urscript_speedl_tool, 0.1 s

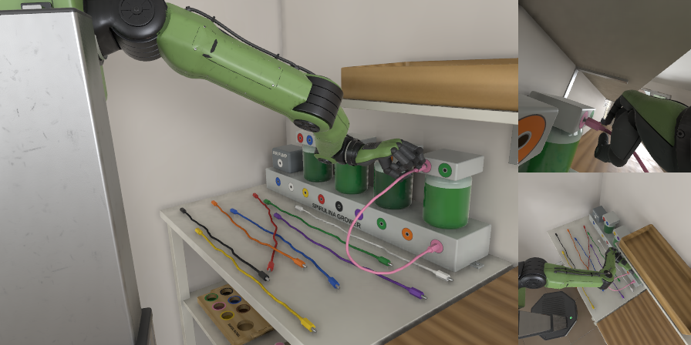R 352 281 873, 69 65 -33, 39 -71 -58, 9, tips 18 30 106, 18 64 108, 6 43 74, -10 41 66. Base. Camera 508, -2 28 96, 100 6 0

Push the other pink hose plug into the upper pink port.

speedl(in_tool([-0.004, 0.002, 0.012, 0.00, 0.00, 0.00]), a=5)
rq_move(249)
set_thumb([0.000, 0.020, 0.000])
set_index([0.005, -0.020, 0.000])
set_middle([0.000, 0.000, 0.000])
set_ring([0.000, 0.000, 0.000])
set_base([0.000, 0.000, 0.00])
